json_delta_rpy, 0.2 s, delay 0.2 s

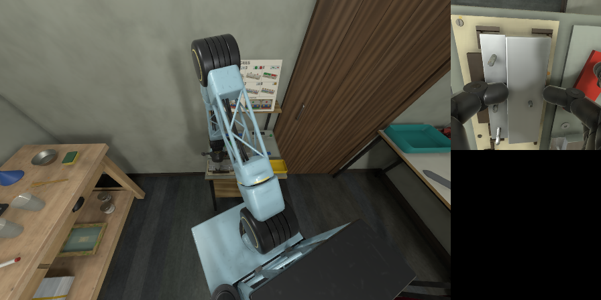R 577 -44 37, 12 -5 -99, 90 -41 13, 41, tips 0 -33 159, 30 96 176, 0 31 161, -30 95 176. Camera 9 171 935, 57 -27 -78, -43 -90 0

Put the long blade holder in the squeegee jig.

{"arm": {"position": {"x": 0.0, "y": 0.1, "z": -0.5}, "grip": 0.17}}
